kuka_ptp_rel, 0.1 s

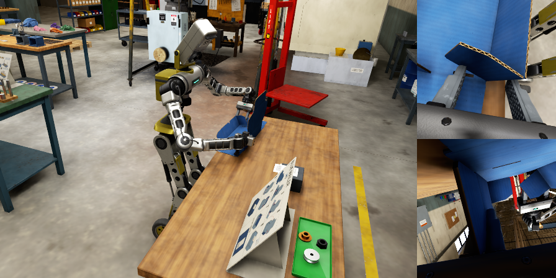R joints 32 31 -43 83 -64 53 -79, 477 -26 62, 12 96 -24, -99 12 1, 2. L joints 11 50 -12 109 89 -92 -70, 357 224 44, -8 -61 -78, -99 14 0, 55. Torso joints 448. Base. Camera 766 -1634 887, -29 84 -47, 94 34 4

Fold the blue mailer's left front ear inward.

R: GRIP(0.0)
L: PTP_REL {A1 0.55, A2 -0.83, A3 -1.01, A4 0.44, A5 -0.91, A6 0.29, A7 1.06}
L: GRIP(30.2)
